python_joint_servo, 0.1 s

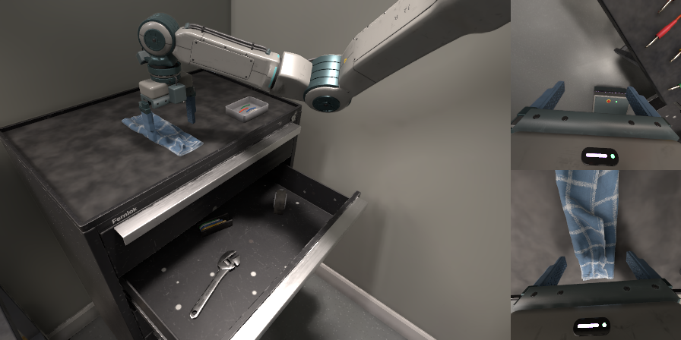R joints 23 36 80 34 -105 37, 573 -531 349, 0 0 -100, -68 -73 0, 107. L joints 43 0 60 0 -103 0, 725 239 342, 0 0 -100, 0 -100 0, 110. Torso joints 930. Camera 435 113 715, -8 -78 -61, -100 7 5
right.servo_j([0.404, 0.630, 1.404, 0.593, -1.829, 0.647])
right.gripper.move(0.107)
left.servo_j([0.754, 0.000, 1.040, -0.002, -1.792, 0.000])
left.gripper.move(0.110)
torso.move(0.930)

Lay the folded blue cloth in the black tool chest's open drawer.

right.servo_j([0.396, 0.611, 1.356, 0.578, -1.783, 0.626])
left.servo_j([0.752, 0.000, 1.043, -0.001, -1.794, 0.000])
